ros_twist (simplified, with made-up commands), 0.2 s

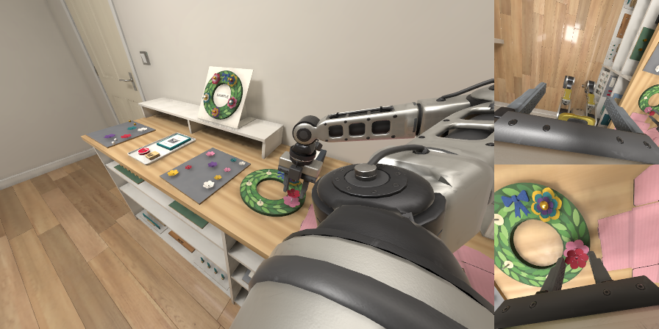R 185 -485 66, 0 0 -100, -100 -1 0, 43. L 389 106 395, 0 0 -100, 0 -100 0, 110. Base. Head -56 35. Camera 89 -73 447, 46 -68 -57, -83 -56 0

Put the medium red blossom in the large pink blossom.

right_twist: {linear: {x: 0.004, y: 0.003, z: -0.060}, angular: {x: 0.00, y: 0.00, z: 0.00}}
right_gripper: {position: 0.042}
left_twist: {linear: {x: 0.000, y: 0.000, z: 0.000}, angular: {x: 0.00, y: 0.00, z: 0.00}}
left_gripper: {position: 0.110}
cmd_vel: {linear: {x: 0.000, y: 0.000}, angular: {z: 0.00}}
head: {pan: 0.00, tilt: 0.00}
